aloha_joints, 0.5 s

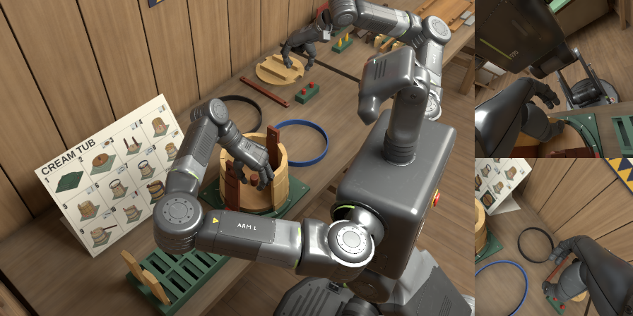R joints 105 81 -71 122 88 -83 33, 401 -329 302, 0 0 -100, 99 16 0, 40, tips 15 20 124, 24 74 126, 6 74 125, -10 40 66, -22 39 59. L joints 104 28 -93 100 138 -95 -96, 326 70 215, -3 -1 -100, 98 19 -3, 28, tips 15 -25 124, 24 -68 125, 6 -69 125, -9 -40 65, -21 -39 59. Torso joints 270. Base. Camera -66 707 1146, 38 -55 -74, -85 -53 -4
[1.811, 0.492, -1.619, 1.741, 2.408, -1.653, -1.670, 0.29, 0.015, -0.025, 0.124, 0.024, -0.068, 0.125, 0.006, -0.069, 0.125, -0.009, -0.040, 0.065, -0.021, -0.039, 0.059, 1.832, 1.411, -1.245, 2.137, 1.531, -1.452, 0.579, 0.41, 0.015, 0.020, 0.124, 0.024, 0.074, 0.126, 0.006, 0.074, 0.125, -0.010, 0.040, 0.066, -0.022, 0.039, 0.059, 0.270, 0.000, 0.000, 0.000]

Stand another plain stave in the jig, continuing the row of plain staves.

[1.850, 0.972, -1.668, 1.750, 2.389, -1.649, -1.587, 0.29, 0.015, -0.026, 0.124, 0.024, -0.068, 0.125, 0.006, -0.069, 0.125, -0.010, -0.040, 0.065, -0.021, -0.039, 0.059, 1.833, 1.414, -1.244, 2.134, 1.533, -1.452, 0.574, 0.41, 0.015, 0.019, 0.124, 0.024, 0.074, 0.125, 0.006, 0.074, 0.125, -0.010, 0.040, 0.066, -0.021, 0.039, 0.059, 0.270, 0.000, 0.000, 0.000]
